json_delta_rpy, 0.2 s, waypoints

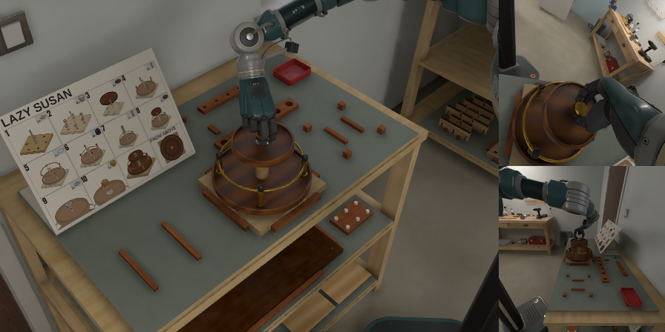R 521 -200 196, 0 0 -100, -27 96 0, 25, tips 9 27 124, 26 65 125, 5 68 126, -10 43 56, -22 42 51. Base. Camera 511 788 1066, 3 -71 -70, -100 -4 0

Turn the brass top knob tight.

{"arm": {"position": {"x": 2.2, "y": 0.2, "z": -0.3}, "rotation": {"roll": 0.0, "pitch": -0.3, "yaw": -0.9}, "grip": 0.28, "thumb": {"thumb_x": 0.6, "thumb_y": -1.6, "thumb_z": 0.0}, "index": {"index_x": -1.1, "index_y": 2.3, "index_z": 0.0}, "middle": {"middle_x": 0.0, "middle_y": 1.5, "middle_z": 0.0}, "ring": {"ring_x": -0.1, "ring_y": 0.3, "ring_z": -0.2}, "little": {"little_x": 0.4, "little_y": 0.0, "little_z": 0.0}}}
